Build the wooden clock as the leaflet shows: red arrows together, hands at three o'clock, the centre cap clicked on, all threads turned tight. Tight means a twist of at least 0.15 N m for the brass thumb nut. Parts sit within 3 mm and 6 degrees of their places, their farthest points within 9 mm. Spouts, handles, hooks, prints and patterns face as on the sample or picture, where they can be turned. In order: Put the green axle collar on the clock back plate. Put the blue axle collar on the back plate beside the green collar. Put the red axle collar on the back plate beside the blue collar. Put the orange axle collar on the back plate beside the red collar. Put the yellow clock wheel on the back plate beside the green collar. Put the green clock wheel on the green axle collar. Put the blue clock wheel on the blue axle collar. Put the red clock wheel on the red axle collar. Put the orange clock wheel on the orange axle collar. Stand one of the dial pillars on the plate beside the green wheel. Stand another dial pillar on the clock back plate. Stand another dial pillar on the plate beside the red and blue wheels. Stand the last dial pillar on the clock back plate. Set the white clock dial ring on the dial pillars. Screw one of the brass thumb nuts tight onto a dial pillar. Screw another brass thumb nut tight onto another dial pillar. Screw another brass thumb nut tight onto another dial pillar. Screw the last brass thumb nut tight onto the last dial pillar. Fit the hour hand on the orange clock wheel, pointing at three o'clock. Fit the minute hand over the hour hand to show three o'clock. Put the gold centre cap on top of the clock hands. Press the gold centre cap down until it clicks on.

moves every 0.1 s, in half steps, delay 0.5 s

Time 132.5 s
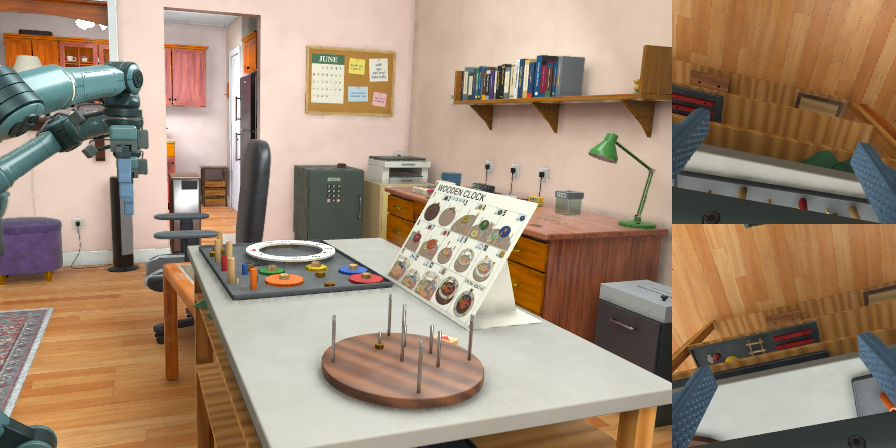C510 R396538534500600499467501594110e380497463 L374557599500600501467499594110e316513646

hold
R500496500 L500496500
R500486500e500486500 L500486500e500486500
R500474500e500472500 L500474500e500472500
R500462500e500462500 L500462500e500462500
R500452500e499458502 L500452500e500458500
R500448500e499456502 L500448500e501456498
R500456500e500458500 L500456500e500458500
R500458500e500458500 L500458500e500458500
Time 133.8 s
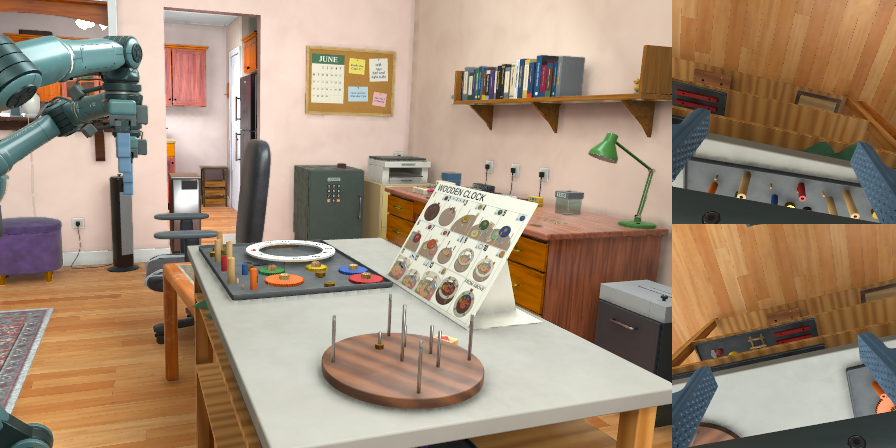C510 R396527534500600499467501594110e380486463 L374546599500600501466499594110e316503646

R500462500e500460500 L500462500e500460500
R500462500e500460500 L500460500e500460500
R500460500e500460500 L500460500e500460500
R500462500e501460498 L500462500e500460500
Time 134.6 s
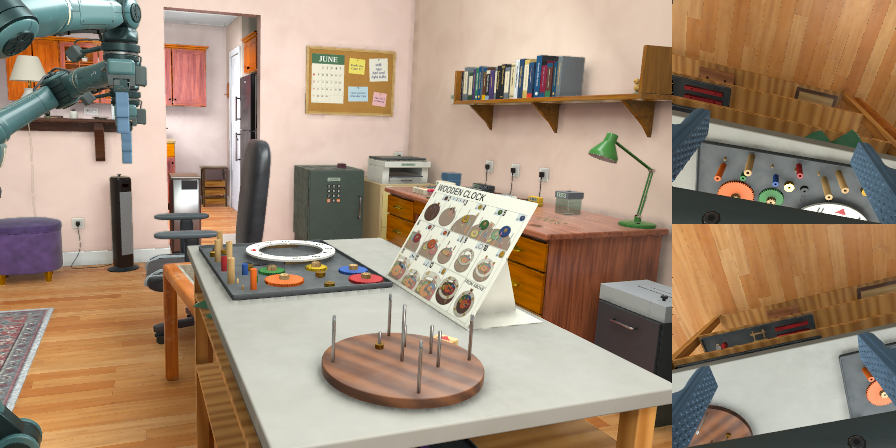C510 R396508534500600499467501594110e380468463 L374526599500600501466499594110e316485645

hold
hold
R500498500 L500498500
R508502486 L497490500
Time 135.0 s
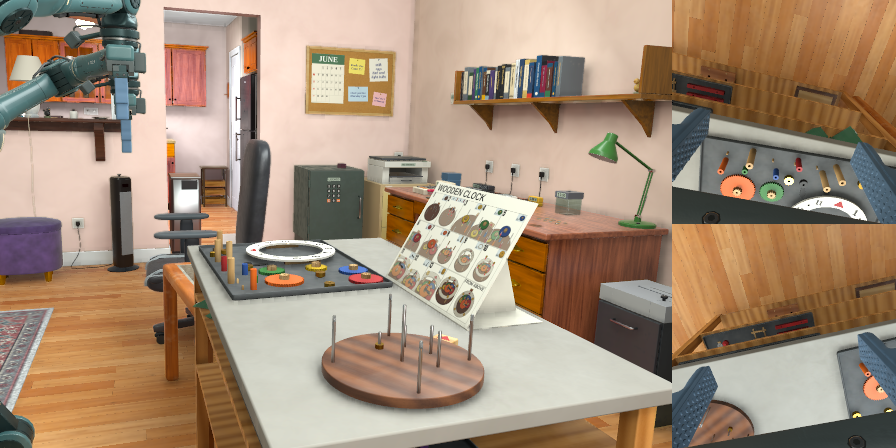C510 R396503534500600499467501594110e380461463 L374522599500600501466499594110e316477646

R523512465501500498500 L492478501501498498500
R538520443501500496500 L483462502503496497500
R548524428502500494500e499526438 L476448501501494496500
R551524421502500494500e496530432 L473442501501492496500
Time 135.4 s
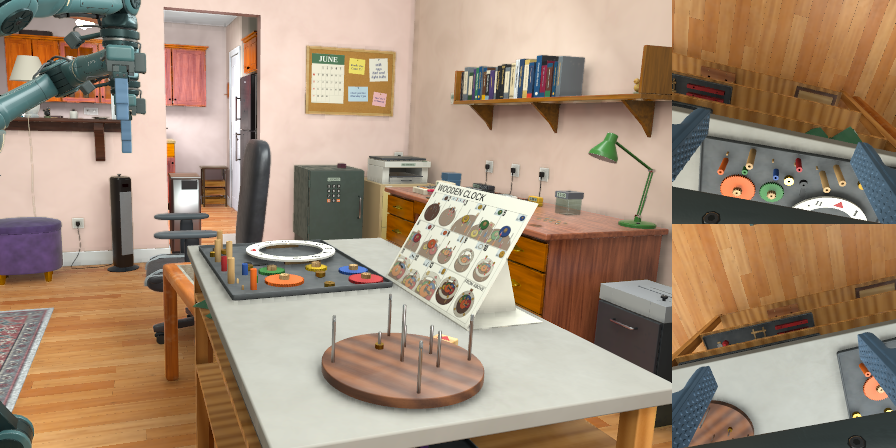C510 R396503534500600499467501594110e380461463 L374522599500600501466499594110e316477646

R552524419501500496500e496534435 L473440501502492494500
R554528417501500496500e493534438 L475440503504494495500
R552528419502500494500e491536441 L475440503503494497500
R554524420502500494500e490536446 L473440501501492496500
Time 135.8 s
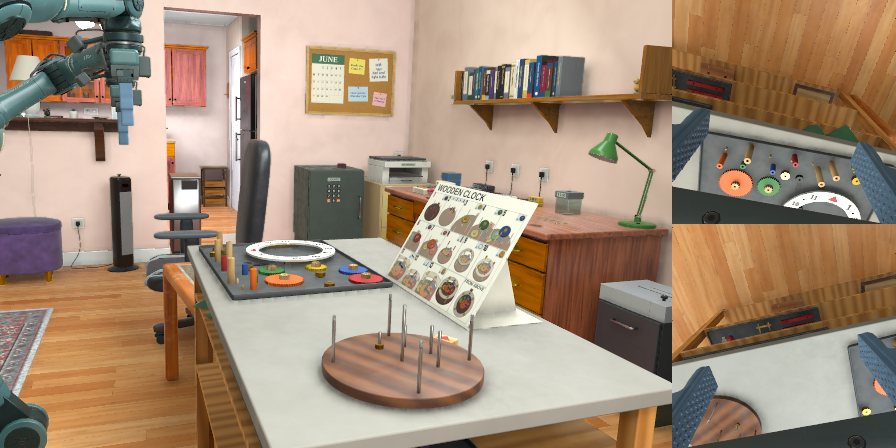C510 R402506525502600500467501594110e381464456 L371515600502600502464499593110e314476646

R553524422501500496500e489536453 L473440501502492494500e469468488
R551526421501502496500e487534456 L475444503501494496500e467466484
R550526422501500493500 L478452502501496496500e476476486
R543520434 L483462502503496497500
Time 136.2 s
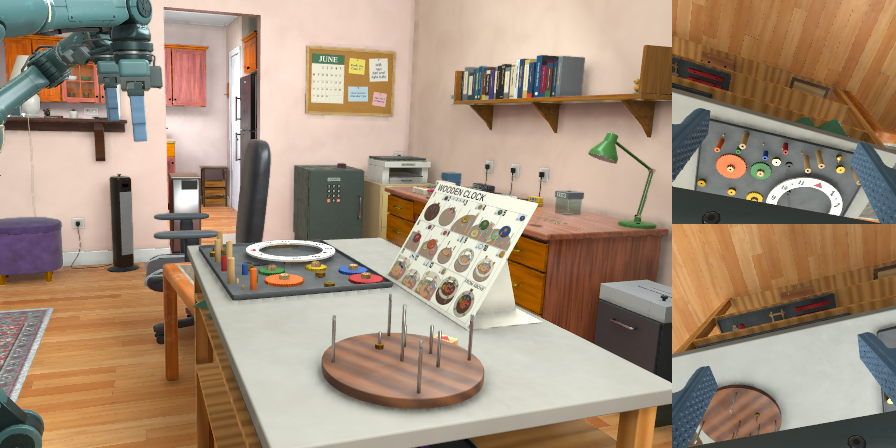C510 R414512507506600502467500594110e380471441 L365502600506600504459499591110e309471645

R529514454500500497500 L489474501
R517508475 L494486501500498500500
R508504491
hold
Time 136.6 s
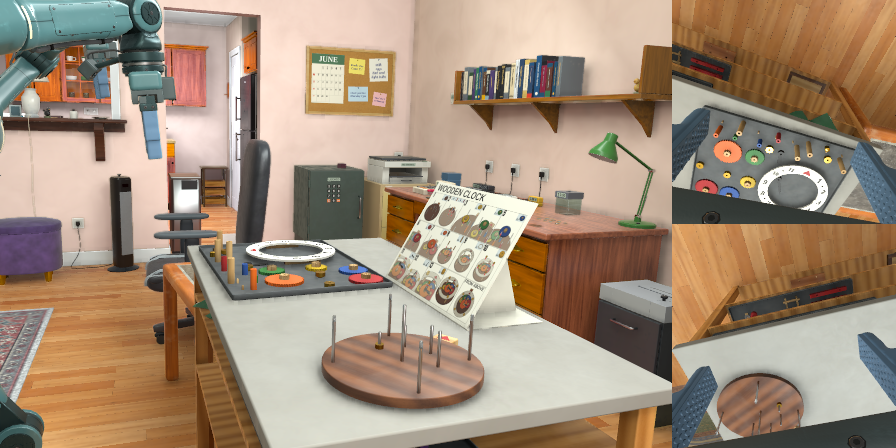C510 R425517490509600504467500594110e377479430 L360490601509599505454500589110e302465643

hold
B501500500
B508497500
L502500501 B521493500
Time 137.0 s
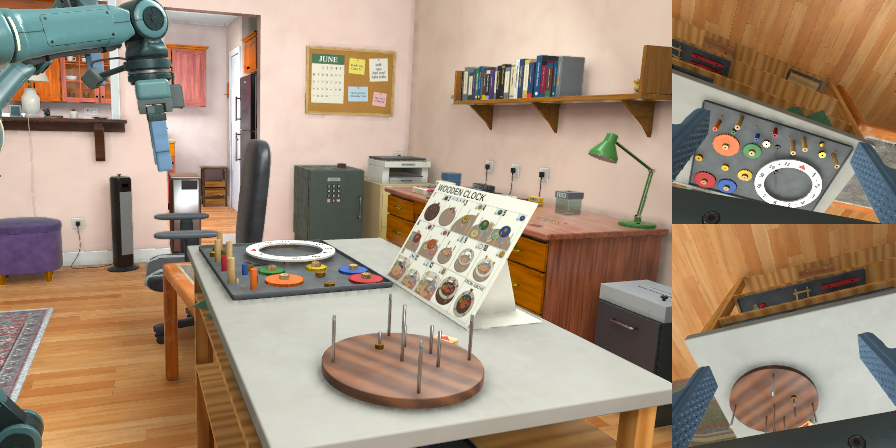C510 R431520481511599504467500594110e375484425 L357485601511599506453500588110e300463641

B535489499
B546486499
B552483499
B553483499
B550484499
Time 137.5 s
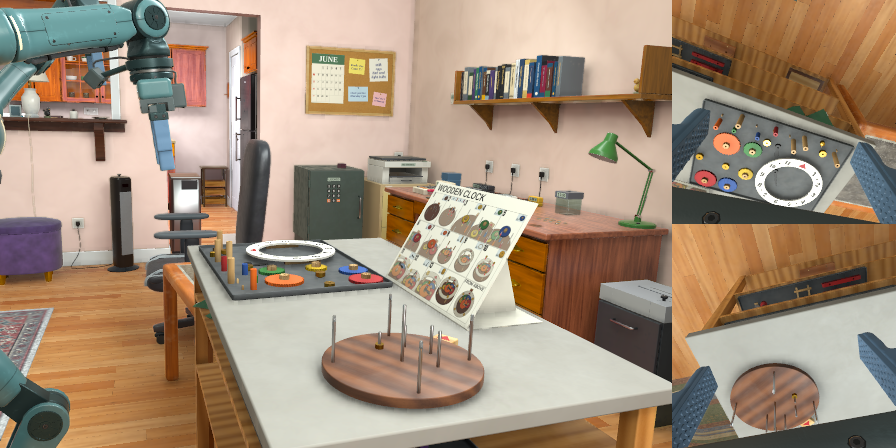C510 R433520481512599504467500594110e377484425 L359485601511599506453500588110e302463641

B544486499
B531490500
B517495500
hold
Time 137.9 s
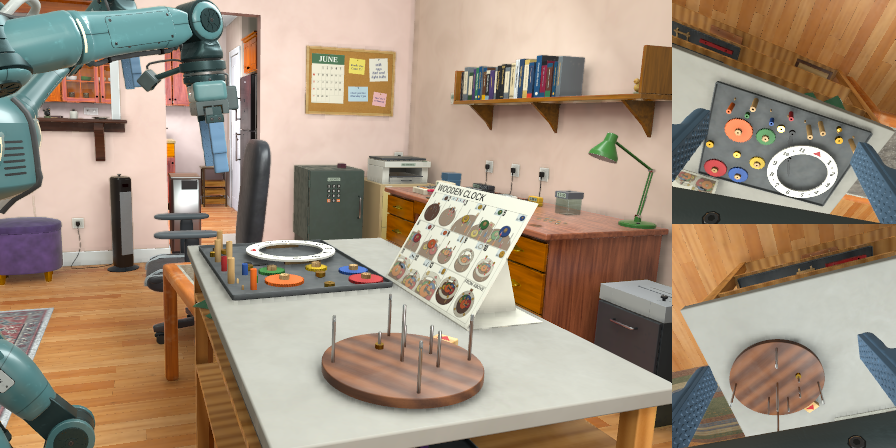C510 R455520481511599504467500594110e396484426 L382485601511599506453500588110e322463642

hold
hold
hold
hold
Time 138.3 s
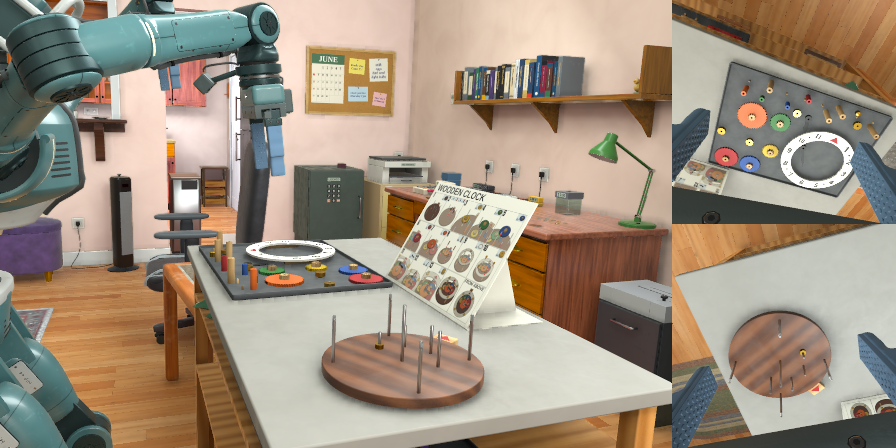C510 R474521482511599504467500594110e416484426 L401485602510599506453500588110e342463642

hold
hold
R500504500 L500504500
R500516500e500516500 L500516500e500516500
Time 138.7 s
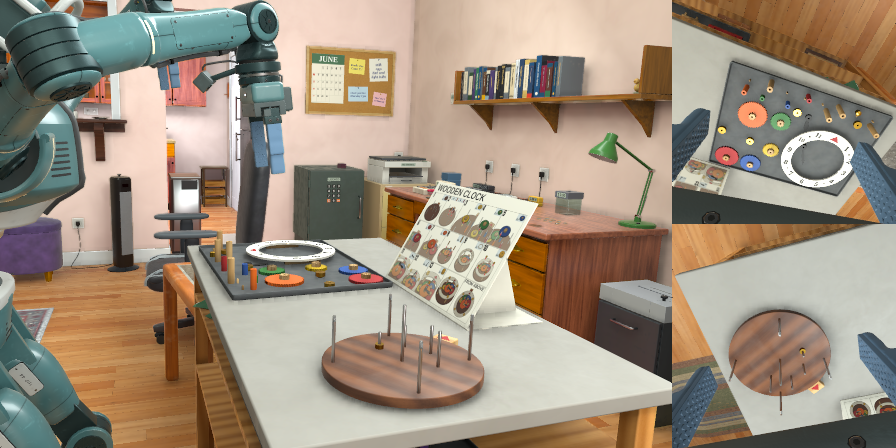C510 R473520482511599504467500594110e417484426 L400485602511599506453500588110e343463643

R500532500e500532500 L500532500e500532500
R500544500e500542500 L500544500e500542500
R500550500e501546498 L500550500e500546503
R500548500e501546498 L500548500e500544503
R500542500e500540500 L500542500e500540500
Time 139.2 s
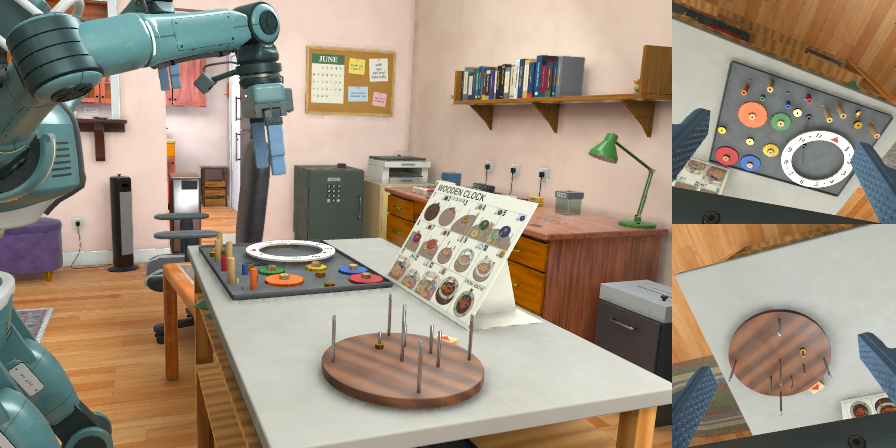C510 R473521482511599504467500594110e417484426 L400485602511599506453500588110e343463643

R500538500e500538500 L500538500e501538498
R500530500e500536503 L500528500e501536496
Re500520503 L500512500e501520493
L500502500
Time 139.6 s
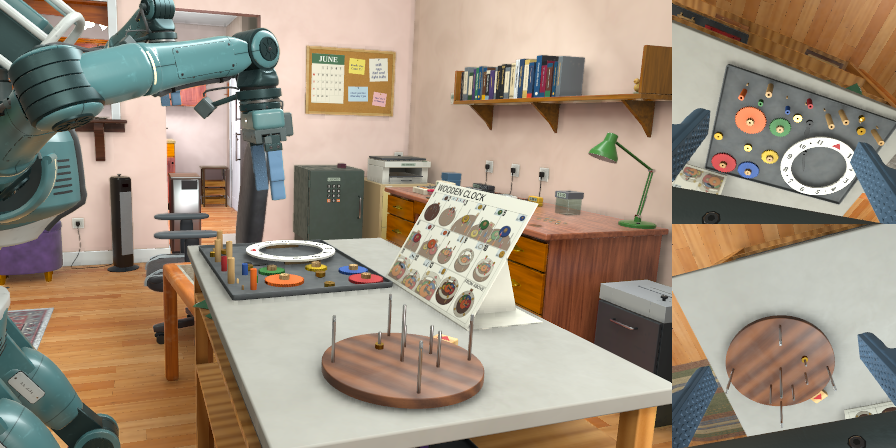C510 R473531482511599504467500594110e417493426 L400496602511599506453500588110e343472643

hold
hold
hold
R492502507 L515526504497478500460
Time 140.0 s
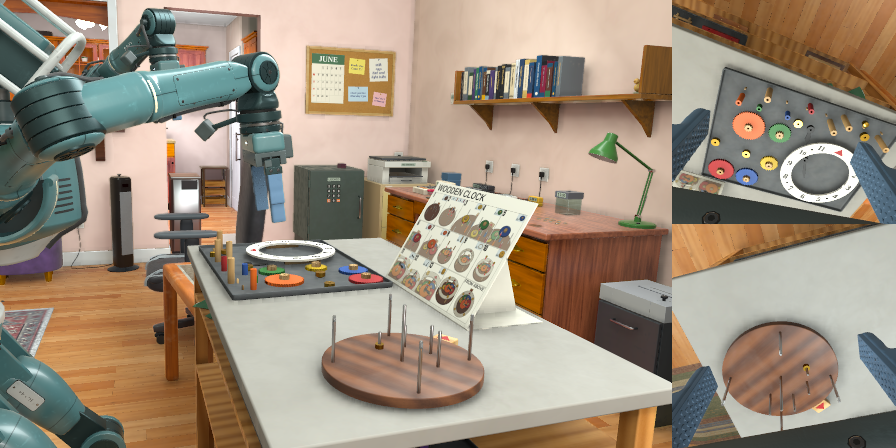C510 R473539482511599504467500594110e417501426 L400503602511599506453500588110e343481643

R482502513 L529552508496456499460
R472500521 L541570513493442499460
R466500526 L546580514493432499460e513512506
R462500528 L547584515493428499460e516510503
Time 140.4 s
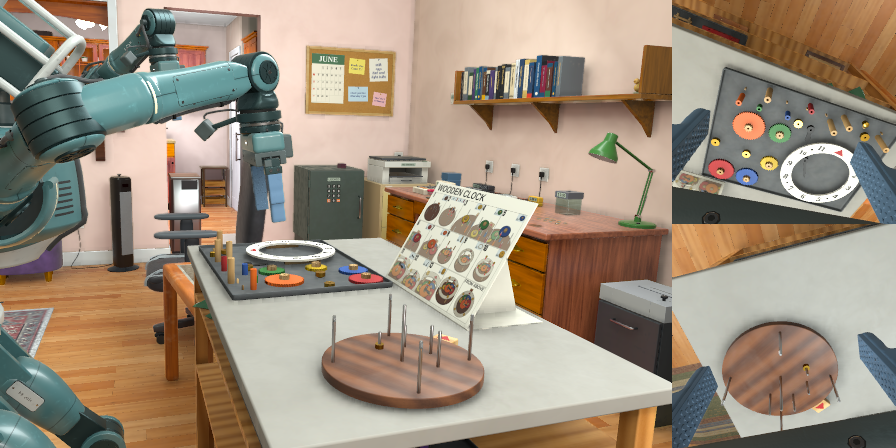C510 R473538482511599504467500594110e417502426 L400503602511599506453500588110e343481642

R461500530 L548584513493428499460e522512502
R459500531 L548584513493426499460e527514501
R459500531 L547584515493428499462e531512499
R459500531 L547584515493428499500e534512496
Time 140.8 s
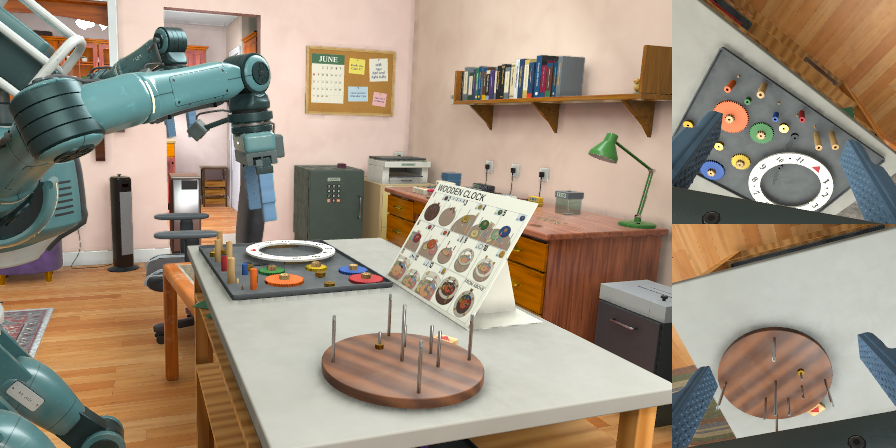C510 R469538485511599504467500594110e417502426 L407515604509599505426503567088e345484644

R459500531 L548582513494428501500
R459500531 L550584515496426499500
R461500530 L548584513496428499500
R461500530 L547582515496428502500
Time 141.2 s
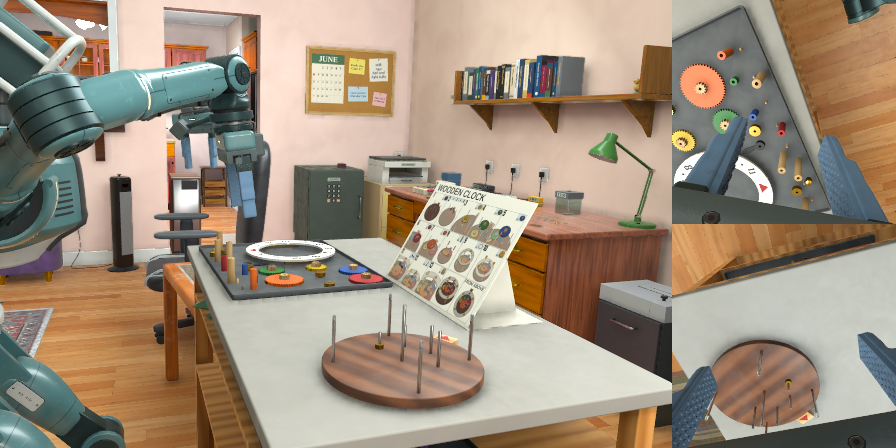C510 R460538492511599503467501594110e416501426 L418533607506600504402506517052e350486644

R461500530 L547582515496428502500e549536493
R463500530 L547584515497428500500e548540492
R466500526e499482514 L546582514497428500500e546546494
R470500522 L546580514499430502500e548552492
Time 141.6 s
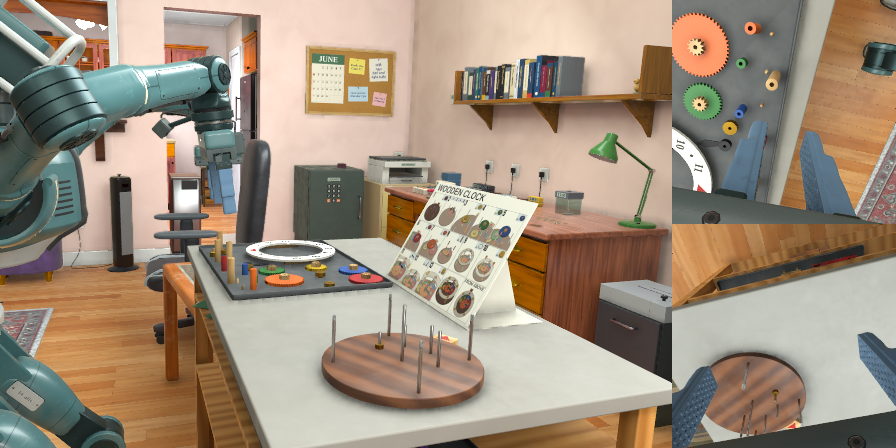C510 R451538499511599503467501595110e417498428 L428552610504600503408505462027e359489643

R476500517 L541574513499436502500
R483500515 L534558509500450500500
R490500510 L522538505500466500500
R495500503 L510518503498484499500
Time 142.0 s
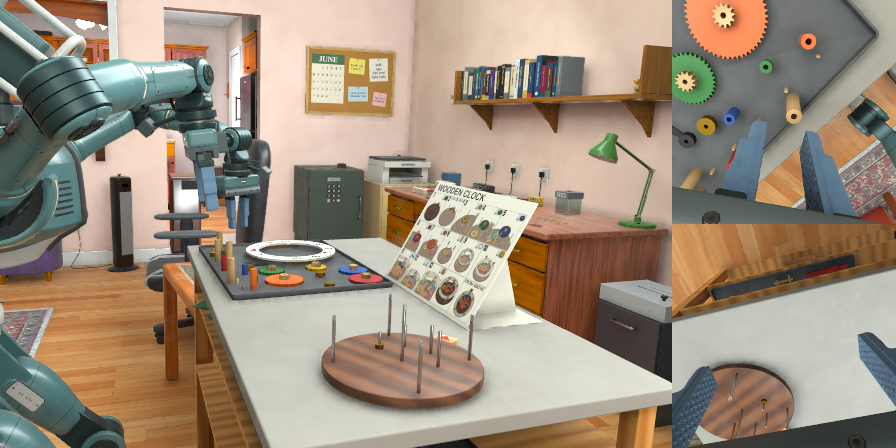C510 R442538505512599503467501595110e417496431 L439570613502600501441502419027e369497641

hold
hold
R500500500
hold
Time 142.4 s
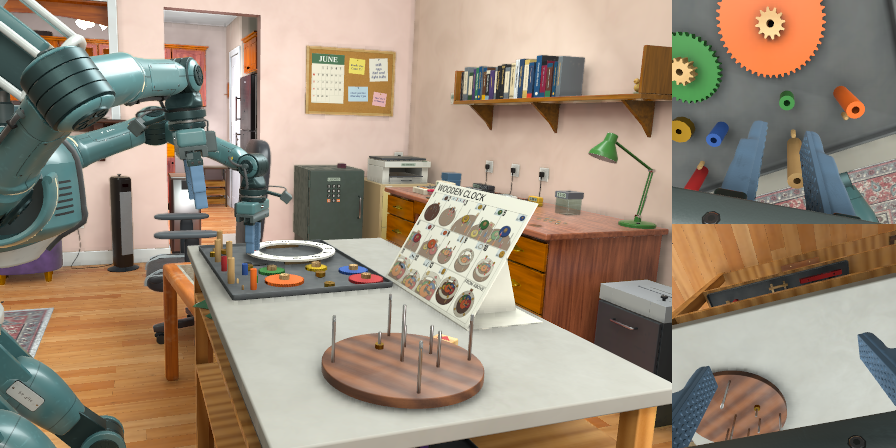C510 R438538509511599503467501595110e417493433 L447585615500600501481501402027e379506638

hold
L500520497500498500500
L499538494e509526502
L499550494e509536505
L500550497499498502500e510536503
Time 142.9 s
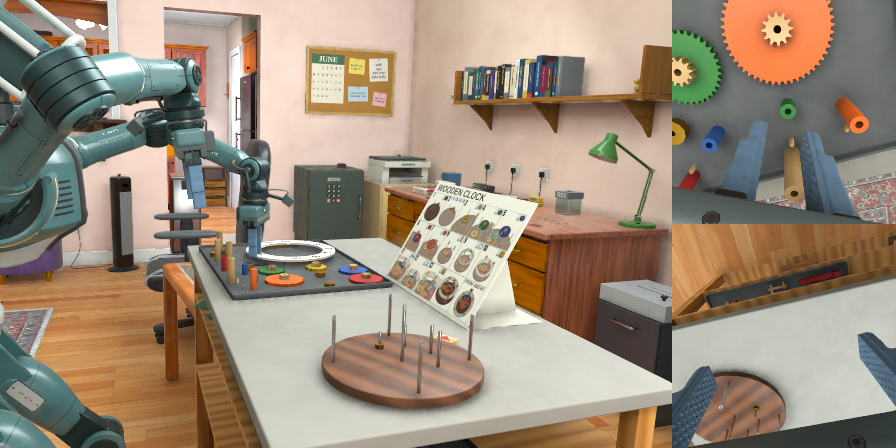C510 R437538509511599503467500595110e417492433 L448586615500600500485500401027e380508638

L500546500
L500540500
L500532500
L500520500
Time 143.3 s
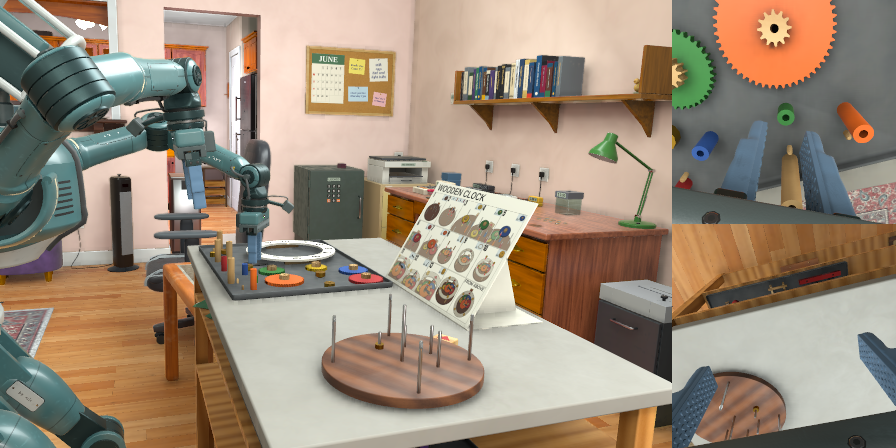C510 R437538509511599503467500595110e417492433 L448592614500600500485500401027e381510638

L500510500
hold
hold
L500500500501500498473
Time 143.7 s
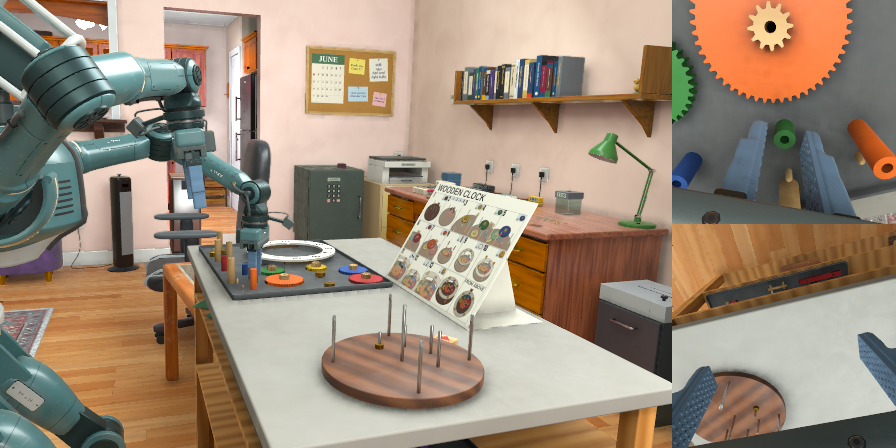C510 R437538509511599503467500595110e417492433 L448601614499600499486499401027e383517638

hold
hold
hold
hold
hold
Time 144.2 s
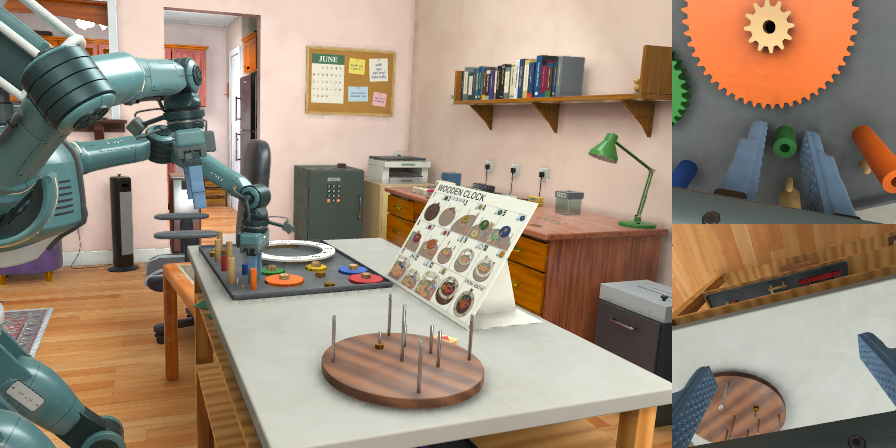C510 R437538509511599503467500595110e417492433 L448603614499600500486499401027e384518638

L500466500
L497434503
L479422516
L457430535
L437446549499498502500
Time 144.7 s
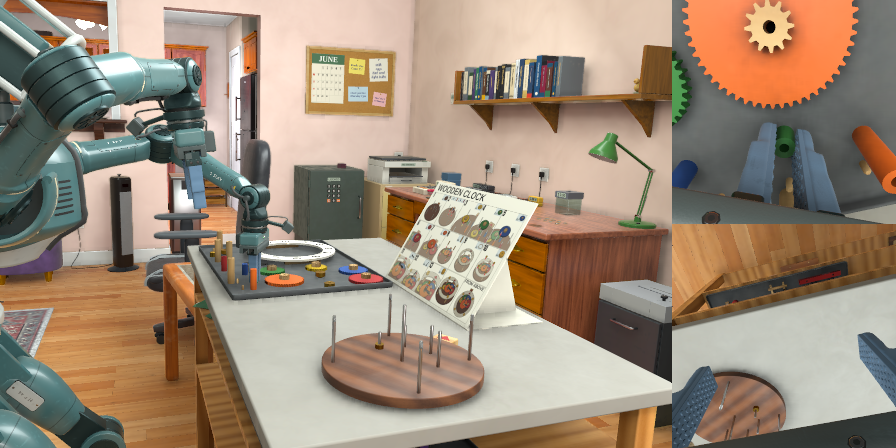C510 R437538509511599503467500595110e417492433 L448603614500600500486500401014e383518638

L424466559
L417480564500498503500e411504554
L417488564502496501500
L416492566
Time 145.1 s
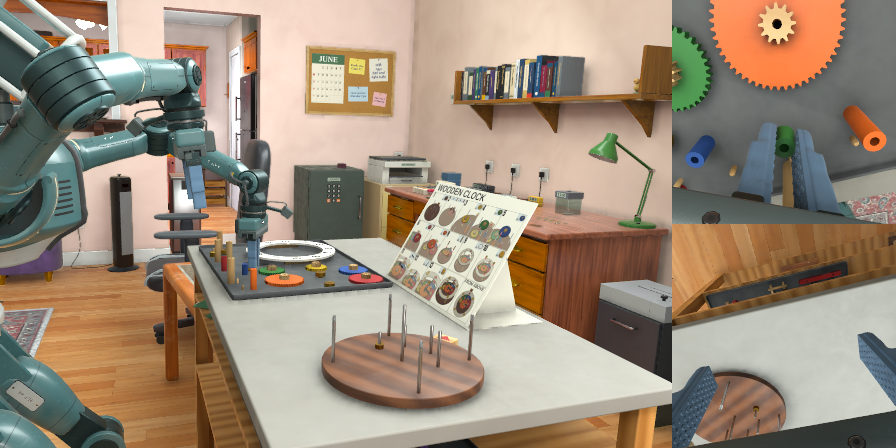C510 R437538509511599504467500595110e417492433 L446592616500600500486500401014e379512640

L423498561
L444506545499498502500e434534524
L465512528
L483512515
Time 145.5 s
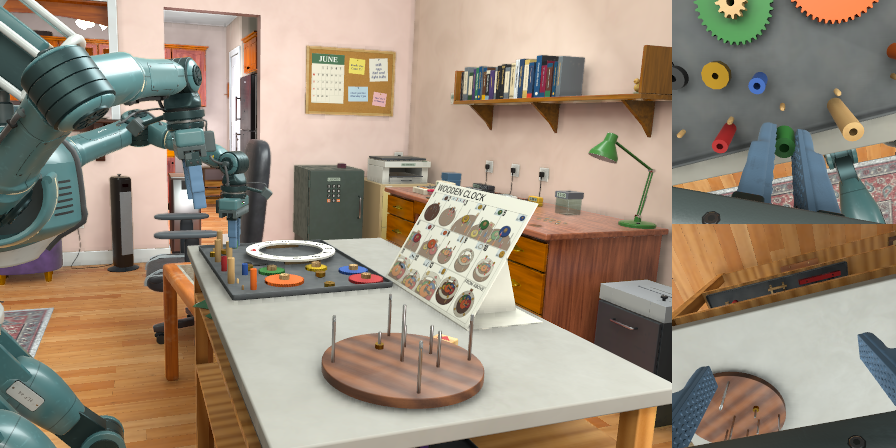C510 R437538509511599504467500595110e417492433 L431583628500600500488500401014e362509651

hold
hold
hold
hold
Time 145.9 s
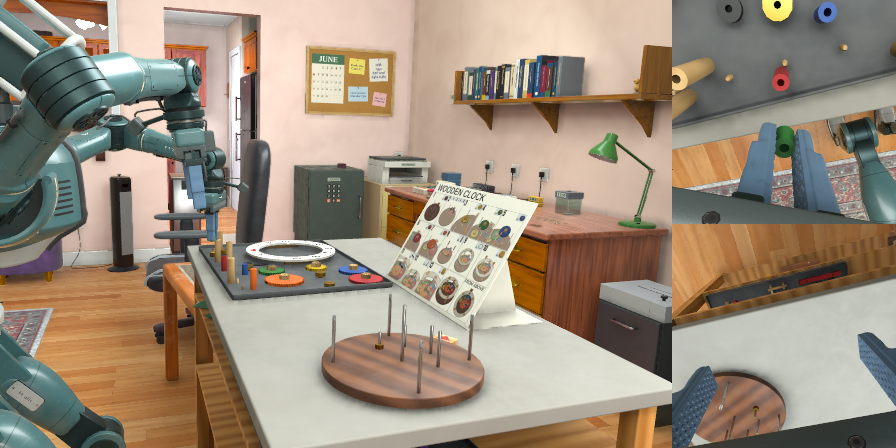C510 R437538509511599504467500595110e417493433 L415582640500600500489500401014e343514659

B501498497
B504494491
B508489485
B511485480
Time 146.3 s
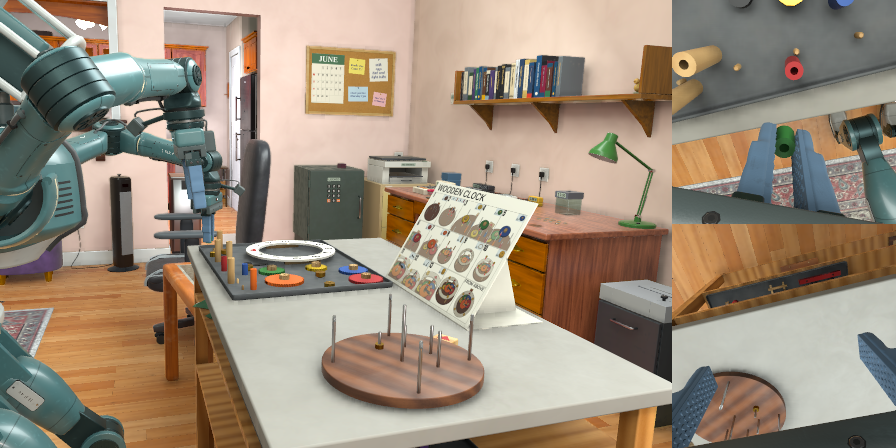C510 R437538509511599503467500595110e417493433 L412584642500600500490500401014e341516660

B513481474
B516477469
B519474464
B521470460
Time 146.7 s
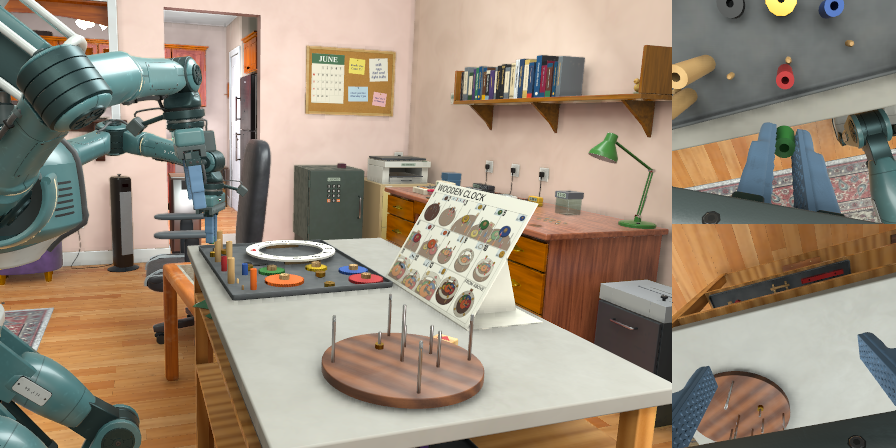C510 R438538506512599503469501595110e417493432 L416584640500600500488500401014e343516659

B522468456
B523465453
B524464451
B525463450
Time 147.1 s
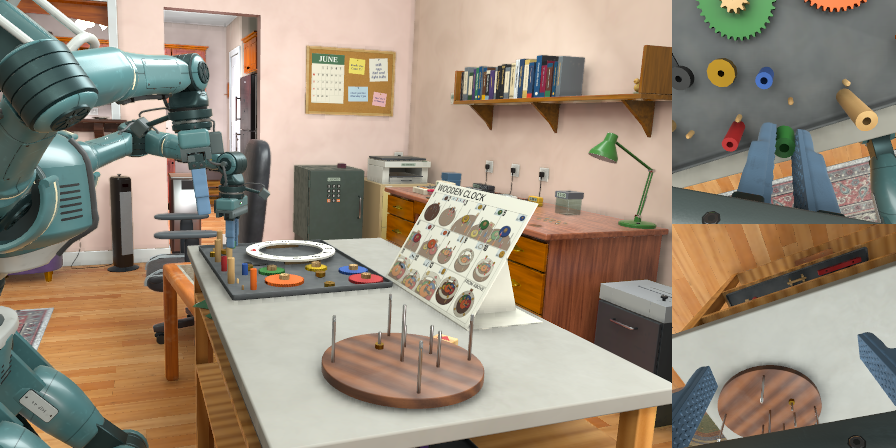C510 R445538491512599502477501597110e418493420 L434584626500600500480500402014e361516652

B526462448
B526462449
B525462449
B525463450
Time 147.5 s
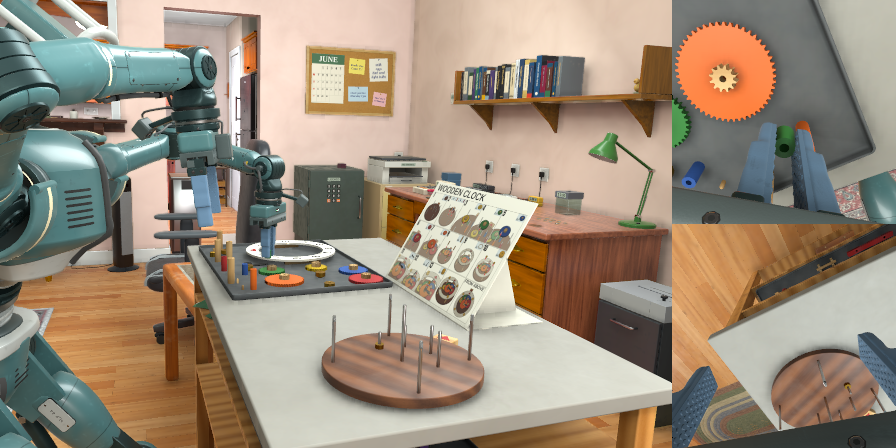C510 R453538464512599501491500600110e416493399 L461584600500600500466500406014e392516637

B524464451
B523467455
B522469457
B520472462
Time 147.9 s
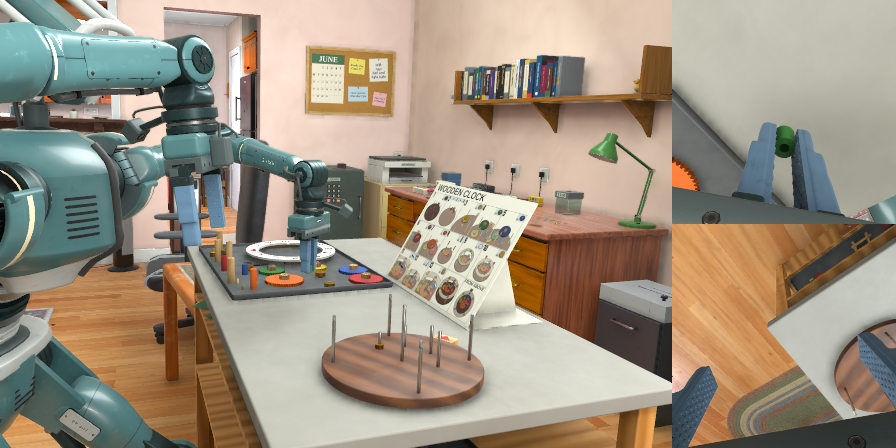C510 R458538434512599499507500600110e411493375 L487584566500600500452500412014e424516614

B517475466
B515478470
B512482476
B510487482
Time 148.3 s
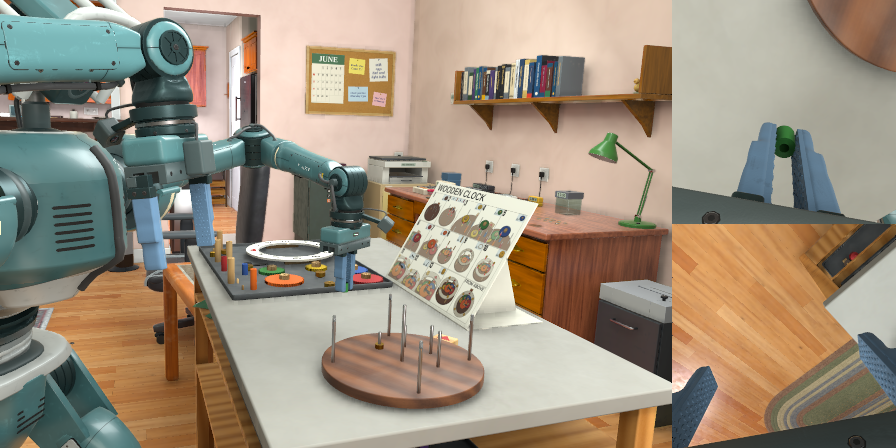C510 R458538405511599497521500598110e402493353 L506584532500600500439500421014e451516587

B507491487
B503495493
hold
hold
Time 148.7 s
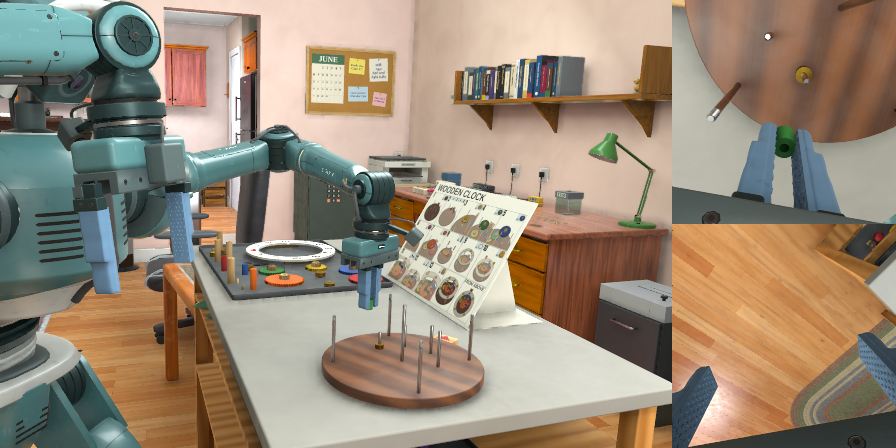C510 R455538385511599496531500595110e394493339 L516584507500600500432500427014e468516566

hold
L500500500
hold
hold
